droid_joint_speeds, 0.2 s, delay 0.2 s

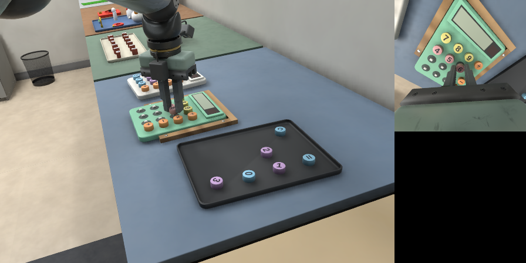R joints -57 73 -2 39 2 69 9, 442 598 43, -1 -1 -100, 72 -70 0, 19. Torso joints 519. Camera 312 -73 369, 22 83 -51, 95 -31 -10

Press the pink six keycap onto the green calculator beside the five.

[-0.01, 0.07, 0.00, -0.02, -0.01, -0.03, 0.01, 1.00, -0.001]
